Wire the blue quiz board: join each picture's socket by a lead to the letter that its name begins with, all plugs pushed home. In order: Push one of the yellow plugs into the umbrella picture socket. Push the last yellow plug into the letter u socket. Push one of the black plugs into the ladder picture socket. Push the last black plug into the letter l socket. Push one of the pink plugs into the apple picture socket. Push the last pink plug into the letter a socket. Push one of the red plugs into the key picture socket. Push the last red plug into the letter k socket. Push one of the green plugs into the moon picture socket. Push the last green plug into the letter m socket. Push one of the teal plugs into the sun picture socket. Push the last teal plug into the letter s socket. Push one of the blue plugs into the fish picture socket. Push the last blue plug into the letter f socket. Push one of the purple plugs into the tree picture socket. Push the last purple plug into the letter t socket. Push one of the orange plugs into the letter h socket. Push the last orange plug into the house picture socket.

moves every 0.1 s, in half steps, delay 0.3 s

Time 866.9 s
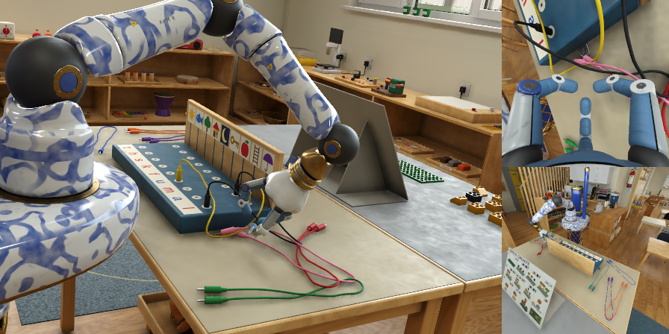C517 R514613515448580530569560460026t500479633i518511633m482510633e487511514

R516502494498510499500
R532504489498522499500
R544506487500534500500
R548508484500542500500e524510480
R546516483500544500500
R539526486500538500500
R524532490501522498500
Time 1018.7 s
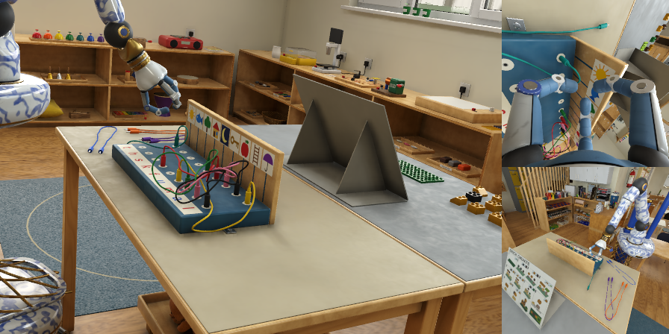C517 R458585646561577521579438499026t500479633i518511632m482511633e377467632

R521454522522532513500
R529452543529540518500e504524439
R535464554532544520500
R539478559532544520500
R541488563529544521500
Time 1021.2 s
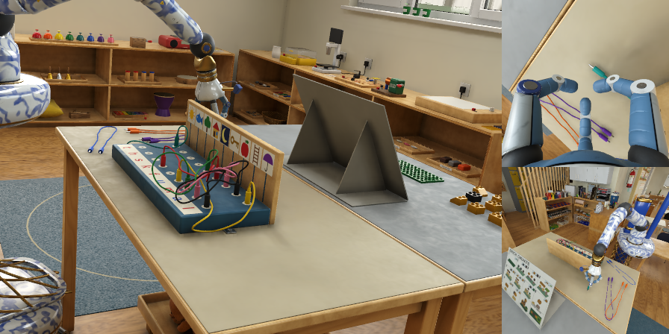C517 R486606685523595520431531434026t500479633i518511632m482511633e410501643

hold
hold
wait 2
R507516500
R513532499501498498500e511526513
R516540499e512532511
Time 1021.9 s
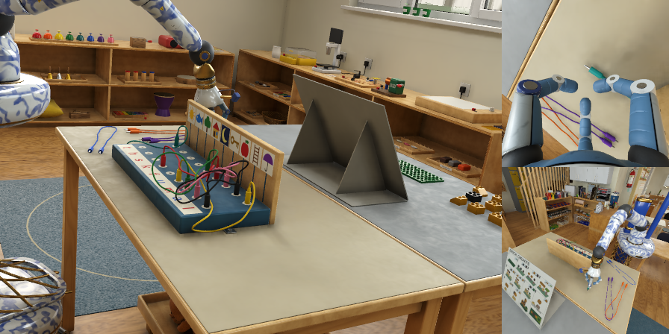C517 R485610684522595520428530437026t500479633i518511632m482511633e410503645

R514540498500498497500
R510540497
R506534499
R503526500
R500520500
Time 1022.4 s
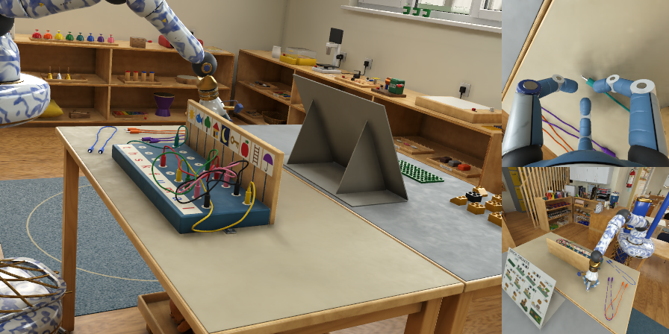C517 R489619684523595521429531436026t500479633i518511632m482511633e413510647

R499512502500498500500
hold
hold
Rt500503500i498499501m502499501
R500502500t500505500i496498501m504498501
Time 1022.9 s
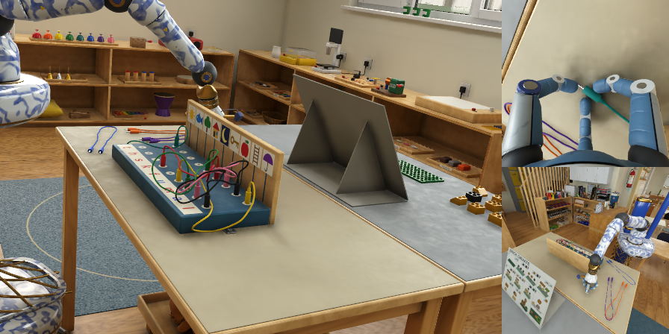C517 R489625684523595521430531436026t500479633i518511632m482510632e415515647

Ri496498500m504498500
Rt500504500i495497500m504498500
Rt500501499i497498499m503499499
Rt500504497i494497496m506497496
Rt500506496i492496494m508495494
hold
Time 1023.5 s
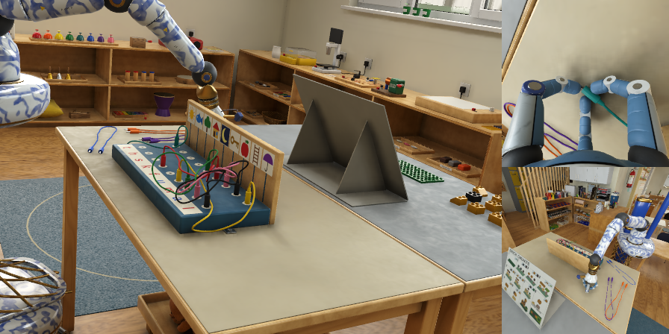C517 R489625684523595521430531436017t500484633i514508633m486508632e415515647

Ri493496496m507496496
Ri493496496m507498497
R499498502
R493498510
R485498521t500502499i494497497m506499498
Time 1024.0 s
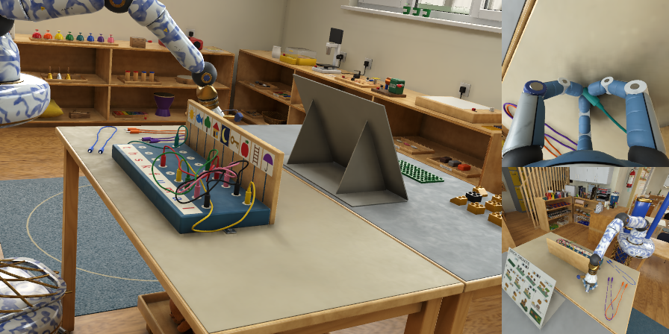C517 R489625684523595521430531436010t500487630i512506631m488505630e415515647

R477498533501498498500i495498497m505500498
R472498536502494497500t500501499m504500498
R469498540506488495500t500501500i496499498m503500498
R471500541507486493500t500499500i497499498m503501499
R476500534505490496500
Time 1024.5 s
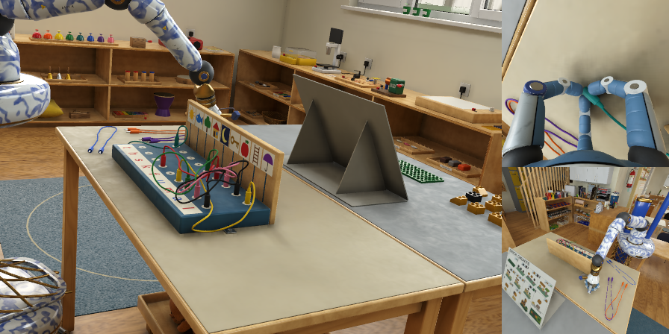C517 R487625687523595521430531436010t500487631i512506631m489505631e414513650

R480498528502494497500i498499499m502501499
R490498515t500501500i499500500m501500500
Rt500501500i500501500m499500500
Rt500499500i501501500
Rt500498500i501501499m498501499
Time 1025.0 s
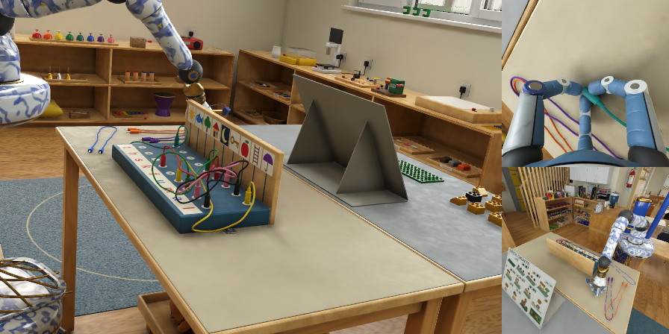C517 R479624698526593527438537431012t500486631i513506632m488506632e412509652

Rt500497500i502501499m498501499
Rt500495501i504503500m496503500
Rt500495501m496503501
Rt500496501
Ri501501501
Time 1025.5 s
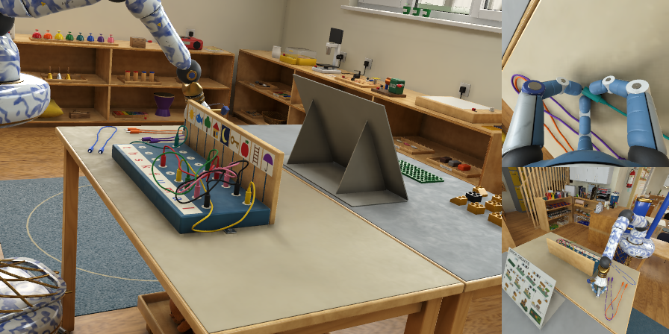C517 R479624699526593528438538431015t500485631i514507632m487507632e412509652

hold
Rm499501501
R500496500t500499500
R500488500
R498478499
R495466497504500498500
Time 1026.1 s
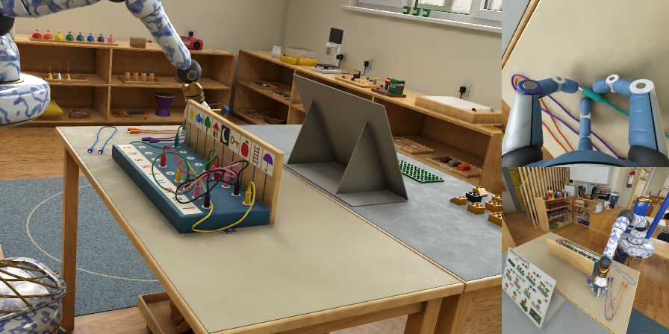C517 R479624699526593528438538431025t500480632i518510633m482510632e412509652

R489460495506500495500
R478462487513500489500
R464470482518500486500
R456476476522500483500
R453478476519498484500
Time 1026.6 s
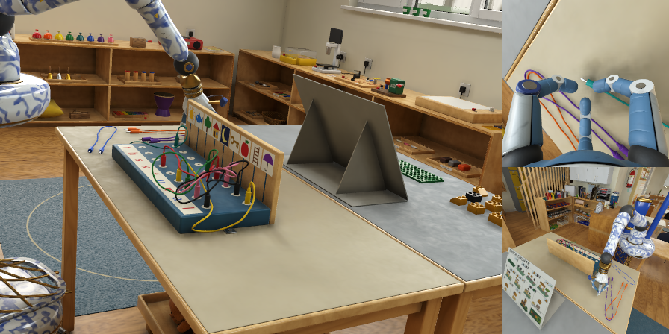C517 R477616698529591531440542432026t500479632i518510633m482510633e410503650

R459480478513498489500
R466484483509500494500
R480492490
hold
hold
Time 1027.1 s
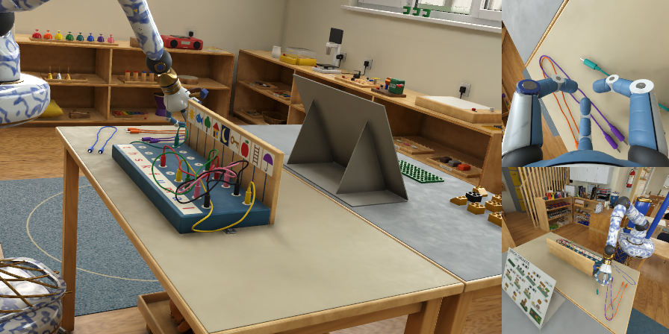C517 R466609692540581543447559440026t500479632i518510633m482511633e405494632

hold
hold
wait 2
R512510501500498500500
R523520502500496500500
R532526503500494500500
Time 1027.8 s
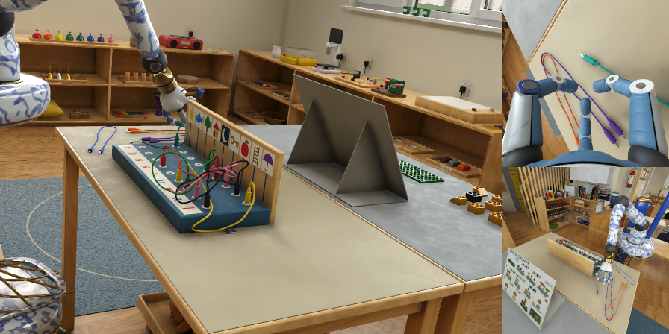C517 R464609691541580544447560441026t500479632i518510633m482511633e404494628

R537528504500494500500
R534530504500496500500
R528530505500496500500
R519528508
R510528507
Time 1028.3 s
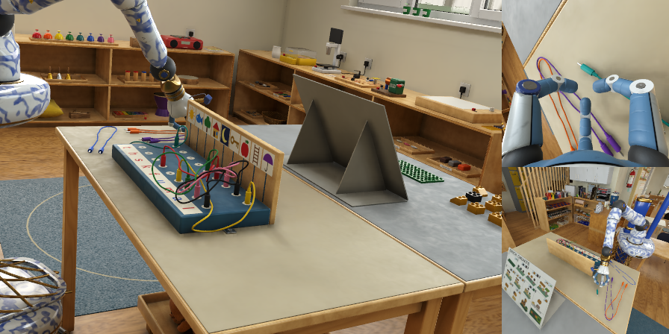C517 R471614692538580546449560438026t500479632i518510633m482511633e408502627

R505522506501500498500
R502516504t500503501i497499500m503498500
R500510503t500505500i495498500m505497500
R499506502t500505500i495497500
R500506500t500505500i496498500m505498500
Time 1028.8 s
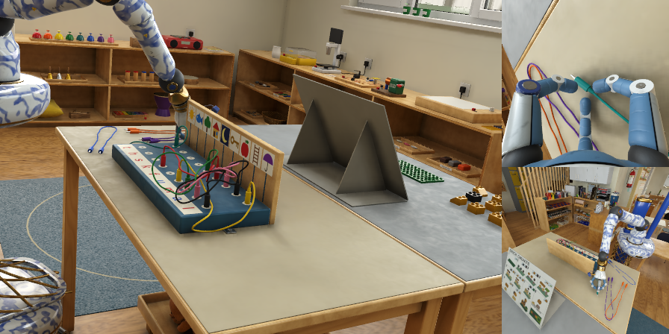C517 R476622694537580547450560438026t500479632i518510633m482511633e412511628

R500506500i495498500m505498500
Rt500504500i495498500m505499500
Rt500504500m505499500
Rt500499500i495498500m505499500
R502502501t500501499i497499498m503500498
